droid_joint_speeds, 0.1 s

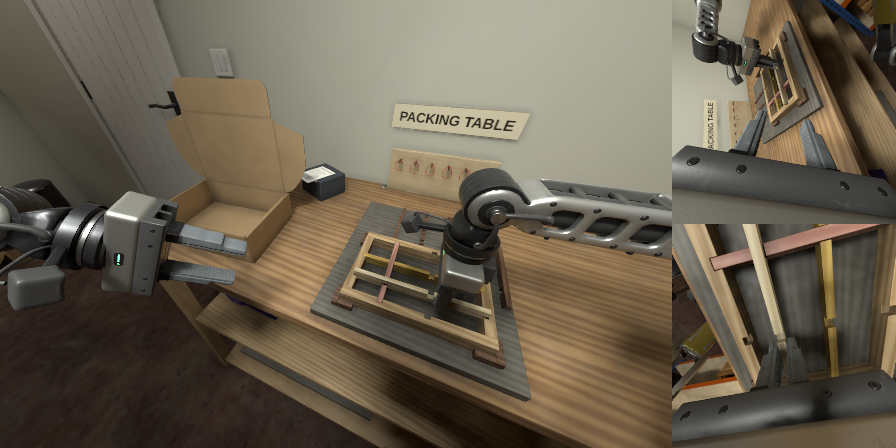R joints 79 71 -81 133 -94 91 7, 318 -255 58, 0 0 -100, 82 -58 0, 9. L joints 46 56 -35 125 -68 64 -122, 354 76 188, 1 -87 -49, -4 49 -87, 45. Torso joints 346. Base. Camera 125 -18 413, 77 -17 -61, -21 -98 0

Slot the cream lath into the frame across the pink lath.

[-0.06, -0.01, -0.04, -0.01, -0.08, -0.06, 0.00, 1.00, 0.00, 0.00, 0.00, 0.00, 0.00, 0.00, 0.00, 0.59, 0.000, 0.000, 0.000, 0.00]
